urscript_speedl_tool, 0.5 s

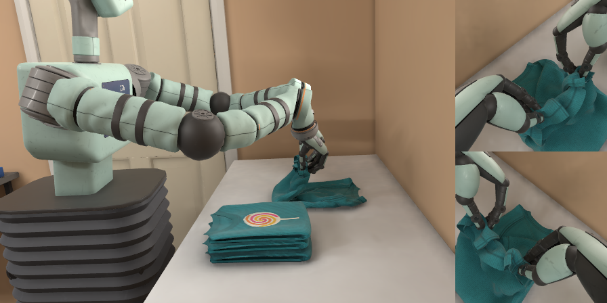R 181 287 948, -35 87 36, 94 35 7, 1, tips 14 33 104, 17 46 105, 5 47 105. L 198 287 1042, -45 87 -21, -85 -34 40, 0, tips 14 -34 104, 18 -47 105, 3 -47 104. Base. Camera 391, -2 23 97, 100 9 0

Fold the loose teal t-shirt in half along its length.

speedl(in_tool([-0.020, 0.049, 0.020, 0.07, 0.02, 0.03]), a=5) # right
rq_move(255) # right
set_thumb([0.000, 0.000, 0.000]) # right
set_index([0.000, 0.000, 0.000]) # right
set_middle([0.000, 0.000, 0.000]) # right
speedl(in_tool([-0.019, -0.051, 0.020, -0.07, 0.02, -0.02]), a=5) # left
rq_move(255) # left
set_thumb([0.000, 0.000, 0.000]) # left
set_index([0.000, 0.000, 0.000]) # left
set_middle([0.000, 0.000, 0.000]) # left
set_base([0.000, 0.000, 0.000])
